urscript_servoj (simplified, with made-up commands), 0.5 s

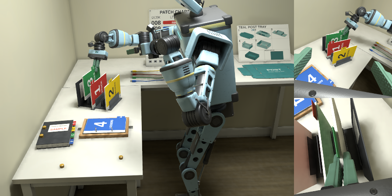R joints 76 31 -54 73 -96 76 -38, 603 -150 1037, 20 55 -81, 94 -34 0, 5. L joints 29 51 34 136 -71 83 -7, 322 286 1285, 54 -78 -32, -83 -55 -5, 110. Torso joints 508. Base. Camera 317 1637 1692, -1 -90 -43, -100 3 -2
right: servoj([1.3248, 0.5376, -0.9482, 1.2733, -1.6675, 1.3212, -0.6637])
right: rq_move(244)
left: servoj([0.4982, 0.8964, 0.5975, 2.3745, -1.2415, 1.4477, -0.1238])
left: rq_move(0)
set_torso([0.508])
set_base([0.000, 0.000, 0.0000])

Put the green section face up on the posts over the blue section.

right: servoj([1.4210, 0.5165, -0.8623, 1.3184, -1.5996, 1.3238, -0.4793])
right: rq_move(255)
set_base([0.000, 0.000, 0.0001])
